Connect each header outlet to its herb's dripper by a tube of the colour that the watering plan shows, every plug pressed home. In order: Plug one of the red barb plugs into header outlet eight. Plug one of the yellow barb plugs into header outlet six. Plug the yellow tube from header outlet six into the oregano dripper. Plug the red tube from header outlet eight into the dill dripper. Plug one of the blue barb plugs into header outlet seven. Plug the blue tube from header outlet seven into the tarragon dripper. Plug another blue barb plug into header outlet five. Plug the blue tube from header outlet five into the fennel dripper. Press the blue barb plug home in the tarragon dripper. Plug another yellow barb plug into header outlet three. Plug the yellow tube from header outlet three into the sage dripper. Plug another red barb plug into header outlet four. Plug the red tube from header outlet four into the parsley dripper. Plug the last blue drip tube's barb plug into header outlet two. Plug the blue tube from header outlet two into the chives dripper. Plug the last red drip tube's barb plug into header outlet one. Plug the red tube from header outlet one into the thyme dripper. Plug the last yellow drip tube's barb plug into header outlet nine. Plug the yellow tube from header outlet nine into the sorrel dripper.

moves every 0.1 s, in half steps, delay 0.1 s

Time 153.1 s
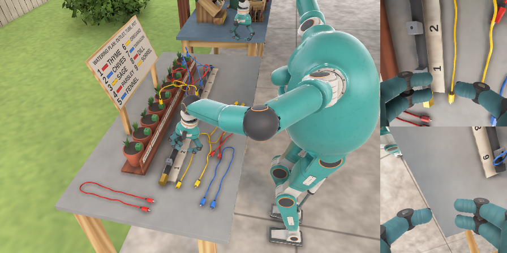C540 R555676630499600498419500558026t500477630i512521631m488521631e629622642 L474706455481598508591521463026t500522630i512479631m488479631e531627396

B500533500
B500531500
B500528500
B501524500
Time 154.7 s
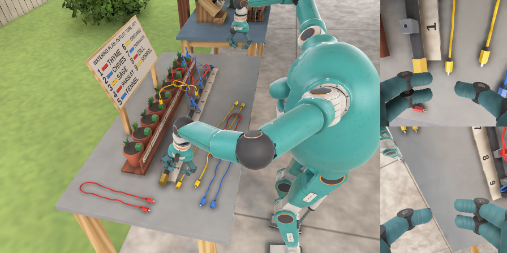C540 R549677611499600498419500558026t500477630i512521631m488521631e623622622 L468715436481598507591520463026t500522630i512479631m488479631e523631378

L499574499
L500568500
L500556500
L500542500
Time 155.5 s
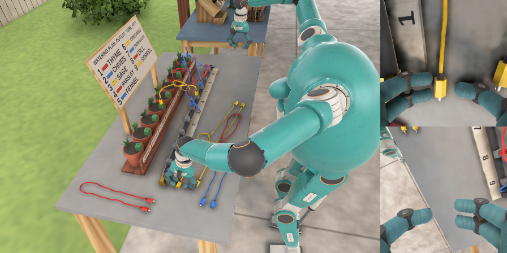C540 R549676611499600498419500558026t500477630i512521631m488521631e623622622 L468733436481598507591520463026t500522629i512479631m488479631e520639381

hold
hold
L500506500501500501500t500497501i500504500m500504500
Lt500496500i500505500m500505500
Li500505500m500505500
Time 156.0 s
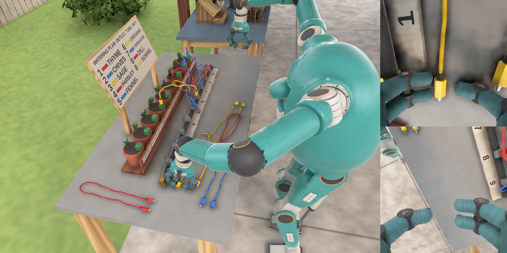C540 R549677611499600498419500558026t500477630i512521631m488521631e623622622 L468733436481598507591520463023t500521629i512480631m488480631e520639381

Lt500496500i500505500m500505500
L497506500i500505500m500505500
Lt500497500i500505500m500505500
Lt500496500i500505500m500505500
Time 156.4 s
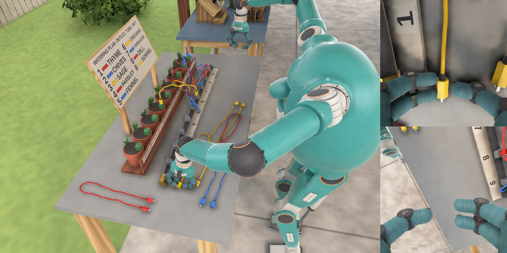C540 R549677611499600498419500558026t500477630i512521631m488521631e623622622 L468733436481598508591520463014t500518629i512486631m488486631e520639381

Li500505500m500505500
Lt500501501i500501500m500501500
Lt500494497i500505497m500505497
Lt500487492i500510493m500510493
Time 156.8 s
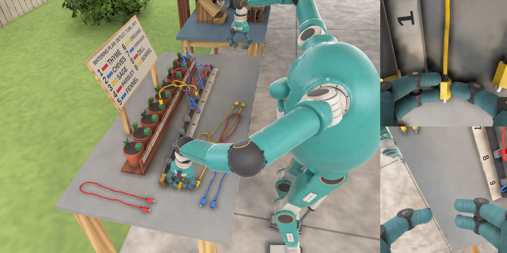C540 R549677611499600498419500558026t500477630i512521631m488521631e623622622 L468733436481598508591521463010t500516629i512489631m488489631e520640381

Lt500483489i500514491m500514491
Lm500513492
Lt500484491i500515491m500515492
hold
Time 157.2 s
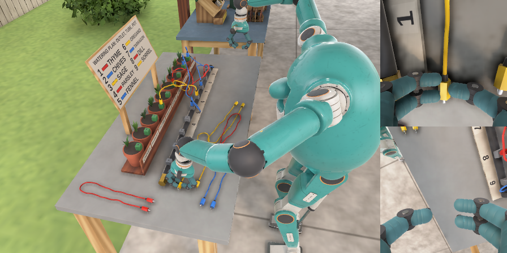C540 R549676611499600498419500558026t500477630i512521631m488521631e623622622 L468733436481598508591521463008t500514627i512489630m488490630e520640381

Lm500515491
hold
L500500500
L500486500499498501500
L501466504496492504500e501476501
L503442511491482511500
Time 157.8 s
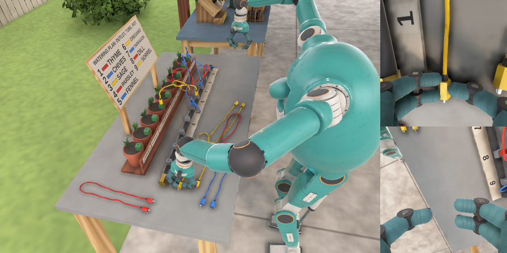C540 R549677611499600498419500558026t500477630i512521631m488521631e623622622 L468731436480598507591521464007t500514628i512489631m488490630e520637381

L508432517487470518500
L514428526482458528500
L513426534481448538500
L515430544486444546500
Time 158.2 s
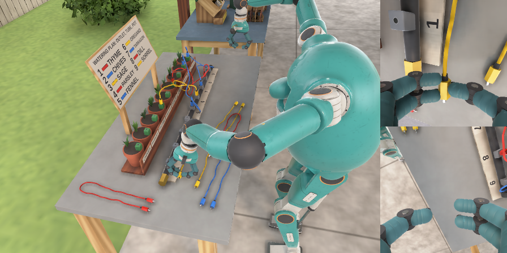C540 R549676611499600498419500558026t500477630i512521631m488521631e623622622 L470716440464593489593534484007t500514628i512489631m488490630e517632386

L517438553490444554500
L523452564497444558500
L528466578504446562500e446520637
L532476591510452565500e455504664
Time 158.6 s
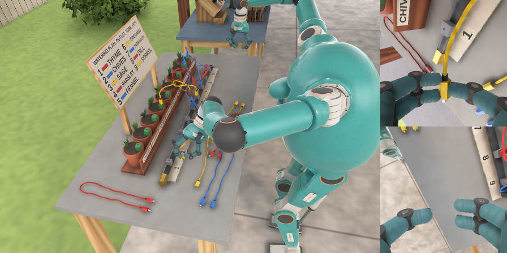C540 R549676611499600499419500558026t500477630i512521631m488521631e623622622 L473703452440572465571568517007t500514628i512490631m488490630e507634408

L533482598518456568500e473494683
L530484601529462571500e497492682
L529490603538468574500e521486684
L519498604548476573500i500516490e540490672
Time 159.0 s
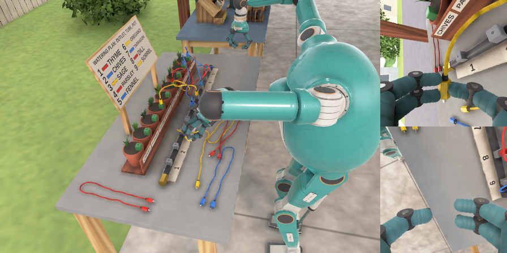C540 R549676611499600499419500558026t500477630i512521631m488521631e623622622 L479698473422541452518587545007t500514628i512490631m488490630e505632447

L507508603558484572500e553504651
L498518599565492568500e561514633
L488522594568498565500e569518619
L478532576568504557500e560532592
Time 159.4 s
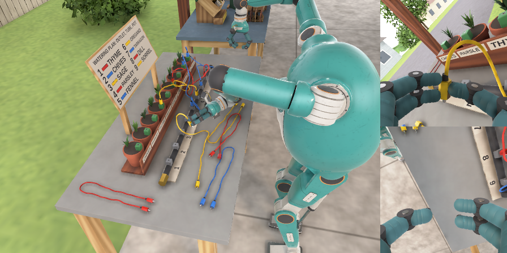C540 R549676611499600499419500558026t500477630i512521631m488521631e623622622 L479700495412516456471556578007t500514628i512490631m488490630e518635478

L472534555563508548500e537548550
L467542526549508534500
L464544506535506525500
L475538497521504513500
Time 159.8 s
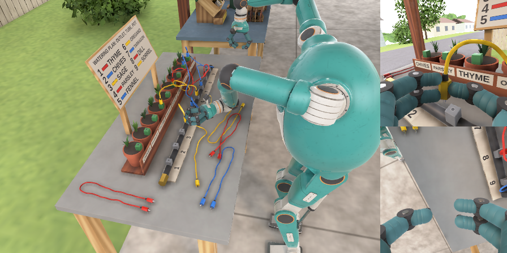C540 R549676611499600498419500558026t500477630i512521631m488521631e623622622 L472707506407502463464509593007t500514628i512490631m488490630e523646484

L486526497511504506500
L493512498
hold
hold
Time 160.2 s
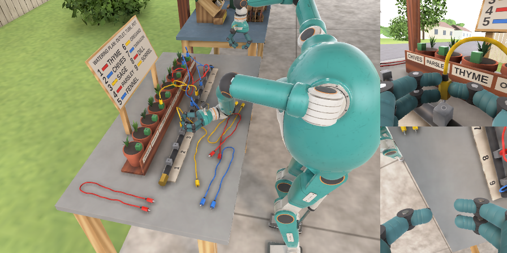C540 R549676611499600498419500558026t500477630i512521631m488521631e623622622 L469712505406500465465500594007t500514628i512490631m488490630e523650483

L499502499
L499506499
L499508499
L497510500
L497512500
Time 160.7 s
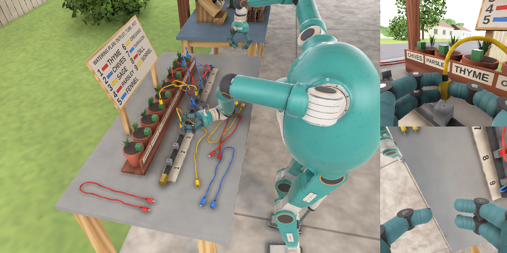C540 R549676611499600498419500558026t500477630i512521631m488521631e623622622 L469713505406500465465500594007t500514628i512490631m488490630e523651483

L499516499
L501518499
L501522499
L501528499
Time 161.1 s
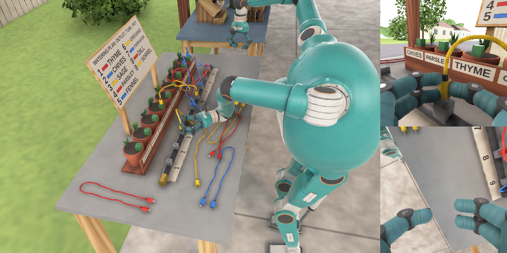C540 R549676611499600498419500558026t500477630i512521631m488521631e623622622 L469716505406499465465500594007t500514629i512490631m488490630e524654483

L501532499
L501532499
hold
L501522499
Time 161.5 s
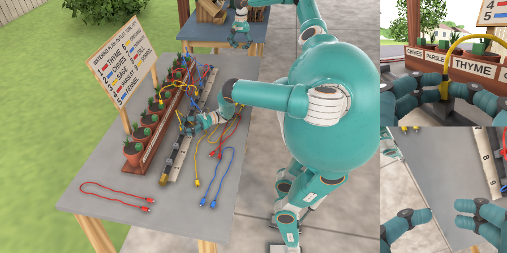C540 R549677611499600498419500558026t500477630i512521631m488521631e623622622 L469717505406498465465499594007t500514628i512490631m488490630e525656483

L501512499
L501510499
hold
hold
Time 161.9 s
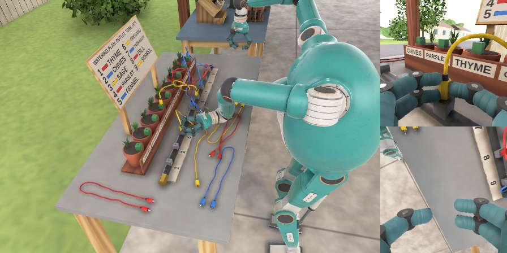C540 R549677611500600498419501558026t500477630i512521631m488521631e623622622 L469717505406500465465500594007t500514629i512490631m488490630e524655483

hold
L501504499t500487492i500511493m500511493
L500502500t500495498i500504498m500504498
L500500500t500501500i500499500m500499500
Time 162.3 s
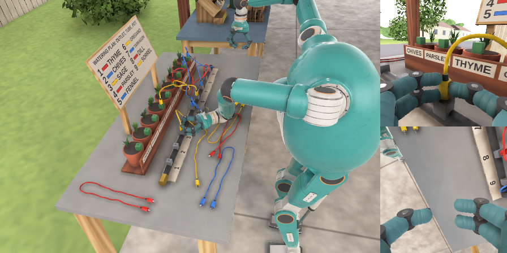C540 R549677611499600498419500558026t500477630i512521631m488521631e623622622 L469717505406500465465501594007t500514629i512490631m488490630e524655483

Lt500502500i500498500m500498500
L499500499t500504500i500497500m500497500
L499498499t500505500i500495500m500495500
Lt500506500i500493499m500491500
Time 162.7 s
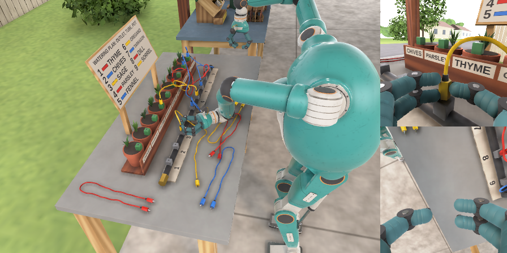C540 R549676611499600498419500558026t500477630i512521631m488521631e623622622 L468716505406500465465500594012t500517629i512488631m488488630e524654483

Lt500502500m500491500
Li500496500m500496500
hold
Lt500494501i500504500m500504500
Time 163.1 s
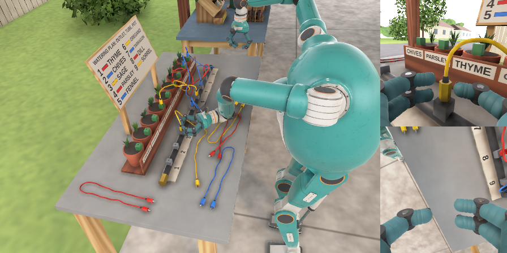C540 R549676611499600498419500558026t500477630i512521631m488521631e623622622 L468716505406500465465500594022t500520629i512481631m488480630e524654483

Lt500494501i500505500m500505500
Li500505500
Lt500501500i500505500m500505500
Li500505500m500505500
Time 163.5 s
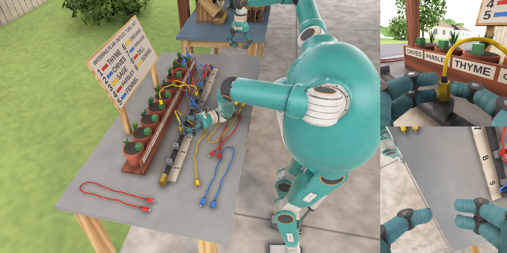C540 R549676611499600498419500558026t500477630i512521631m488521631e623622622 L468716505406500465465500594013t500516630i512487631m488485630e524654483

Li500505500m500505500
Li500505500m500505500
Li500505500m500505500
Lt500499500i500502500m500501500
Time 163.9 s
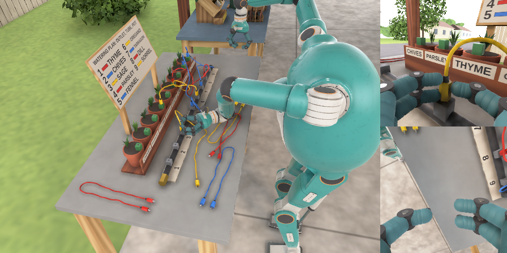C540 R549676611499600498419500558026t500477630i512521631m488521631e623622622 L469716505406500465465500594010t500518630i512492631m488490631e524654483

Lt500492496i500504497m500505497
Lt500485491i500509493m500510493
Lt500484490i500510492m500512492
Lt500486492i500510493
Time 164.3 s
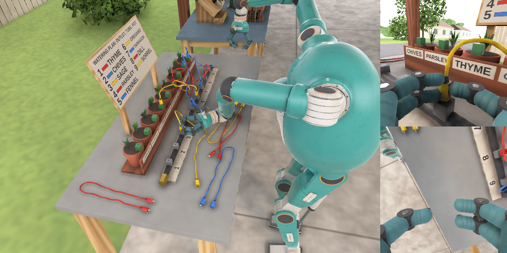C540 R549676611499600498419500558026t500477630i512521631m488521631e623622622 L468716505406500465465500594007t500515629i512493630m488490630e524654483

Lt500485491i500512492m500513492
Lt500487493i500511494m500512493
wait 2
L500504500
L500510500
L500518500t500486492i500512493m500513492
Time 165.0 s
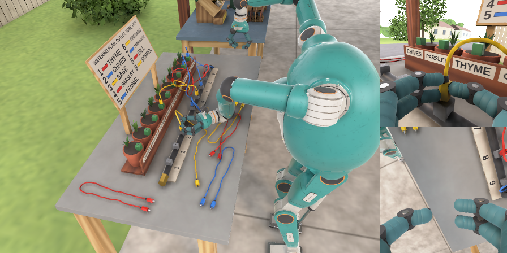C540 R549676611499600498419500558026t500477630i512521631m488521631e623622622 L469716505406500465465500594007t500515629i512492631m488490631e524654483

L500528500t500485491i500513492m500514491
L500528500t500483489i500515490m500516490
Lt500482488
L500518497
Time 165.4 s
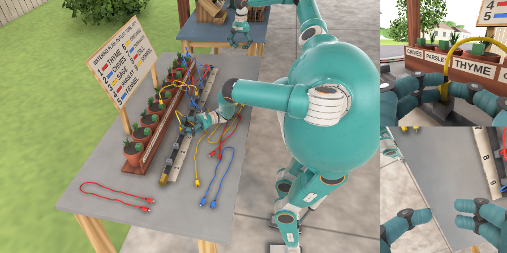C540 R549677611499600498419500558026t500477630i512521631m488521631e623622622 L469717505406498465465499594006t500514629i512492631m488490631e524656483

L500508497
L500506497
hold
hold
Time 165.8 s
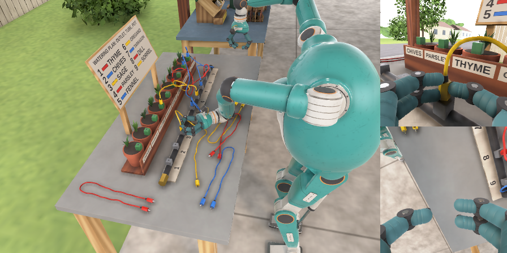C540 R549677611499600498419500558026t500477630i512521631m488521631e623622622 L469716505406500465465500594006t500514629i512492631m488490631e524655483

hold
L500500500
hold
hold
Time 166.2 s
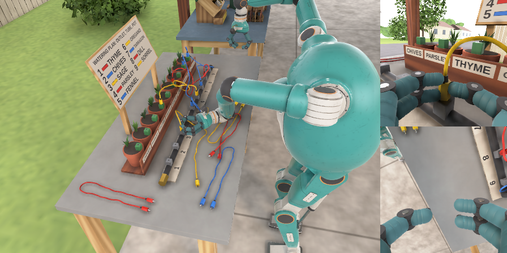C540 R549676611499600498419500558026t500477630i512521631m488521631e623622622 L469716505406500465465500594006t500514629i512492631m488490631e524654483

hold
Lt500482488i500516490m500517490
Lt500486491i500512492m500512492
Lt500496497i500499497m500501497
Lt500506500i500489499m500491499
Lt500509502i500487500m500489500
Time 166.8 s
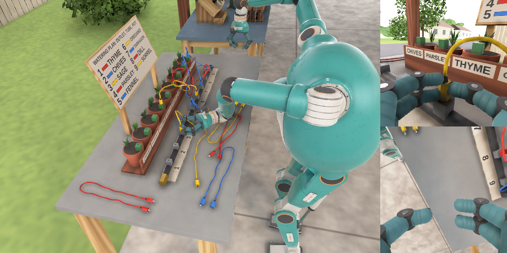C540 R549676611499600498419500558026t500477630i512521631m488521631e623622622 L469716505406500465465500594009t500514628i512490629m488488630e524654483

Lt500510503i500487501m500489500
Lt500505501i500494501
Lt500501499i500498500m500498500
Lt500499499
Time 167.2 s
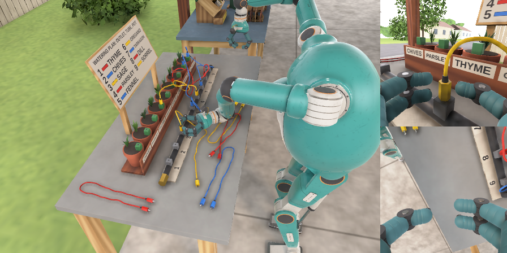C540 R549676611499600498419500558026t500477630i512521631m488521631e623622622 L469716505406500465465500594027t500522629i512479631m488478630e524654483

hold
Lm500501500
L508500503502500496500
L521498508503500489500
L538494514509500475500
R499502499500498500500 L551492515518500461500
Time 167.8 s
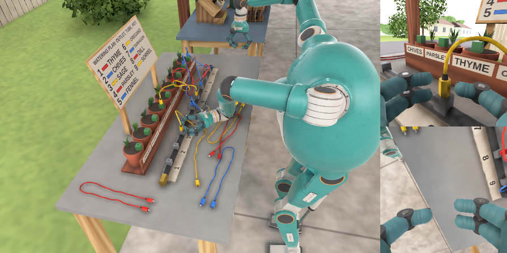C540 R549676611499600498419500558026t500477630i512521631m488521631e623622622 L472716506406507465465500594026t500522630i512479631m488479630e523649483

R491506476500480500500 L554486510528494457500
R479512449500456500500 L548484498536488460500
R466518421501434501500 L534482478547478474500
R460522403501418501500 L521478458555464494500e466464444
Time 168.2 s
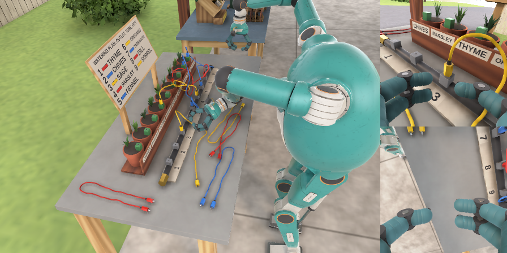C540 R546678604499600498408500538026t500477630i512521631m488521631e617627624 L483714507415541466459489591026t500522630i512479631m488479630e515637474

R456524393500410500500 L511476442561452509500e476460454
R456524393500410500500 L506474434560446517500e484450460
R456524393501408501500 L505472427559442521500e484454452
R457526394501408501500 L505472424557442523500e486454447
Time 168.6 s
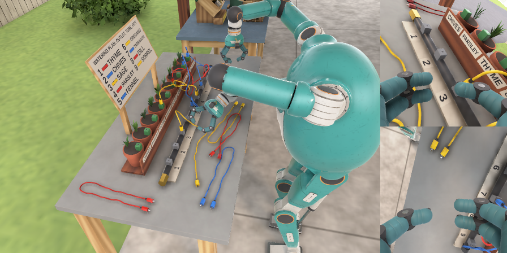C540 R536683581500600499404499472026t500477630i512521631m488521631e594639623 L486709494425552459435450557026t500522630i512479631m488479630e511627463

R456526393500410500500 L503472419559440524500e483460433
R456526393500410500500 L505470415559438524500e479470415
R456524393499410501500e404514445 L505468410556438521500e481472396
R456524393499408501500e409500440 L504466402556436518500
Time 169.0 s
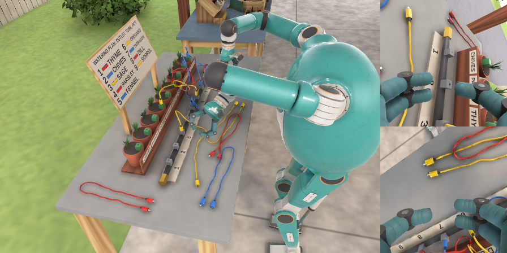C540 R527689557500600499444499417026t500477630i512521631m488521631e571646612 L487702476435560452433426497026t500522630i512479631m488479630e507619445

R457522394500410503500e413506431 L504462397556438513500
R456524393501408501500e417518422 L505460390554440507500
R457524394501410501500e424518418 L504458386550446497500e538480317
R459522399499412501500e434512416 L504456386548452490500e567486309
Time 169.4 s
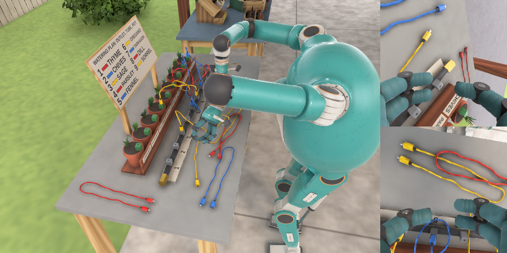C540 R517694534500600500510500401026t500477630i512521631m488521631e553648595 L489694453452575454454434441026t500522630i512479631m488479630e511613410

R460524400499414501500 L506460381546460481500e593492317
R458520401500416503500 L504456386543468476500
R461522401500416503500 L506458384543474470500
R459524399499412501500 L504458380545478463500
